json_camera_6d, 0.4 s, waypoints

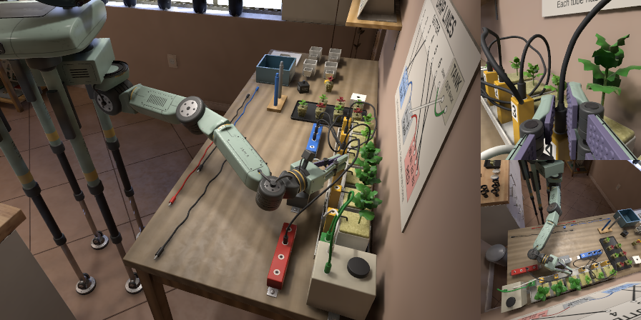R 281 3 954, 84 -34 43, 55 50 -67, 11. Base. Camera 724, -1 -78 -63
{"arm": {"position": [0.281, 0.003, 0.954], "rotation": [-0.012, -0.799, -0.601, 0.548, 0.497, -0.673], "gripper": 0.011}, "base": [0.000, 0.000, 0.000]}

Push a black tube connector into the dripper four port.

{"arm": {"position": [0.281, 0.004, 0.955], "rotation": [0.016, -0.800, -0.599, 0.543, 0.510, -0.667], "gripper": 0.021}, "base": [0.000, 0.001, 0.000]}
